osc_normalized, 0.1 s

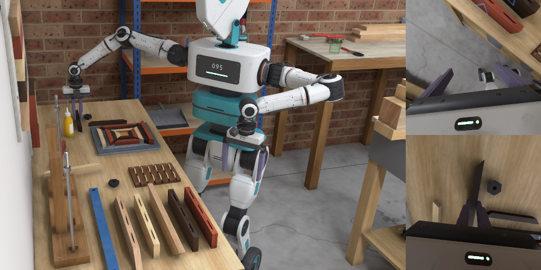R 177 -760 38, 0 0 -100, -73 68 0, 19. L 400 249 138, 0 0 -100, 0 -100 0, 128. Base. Camera 1782 768 957, -81 -41 -42, -47 88 6

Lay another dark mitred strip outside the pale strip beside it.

[-0.011, 0.014, 0.075, 0.000, 0.000, 0.055, 0.99, 0.000, 0.000, 0.000, 0.000, 0.000, 0.000, -1.00, 0.000, 0.000, 0.000]
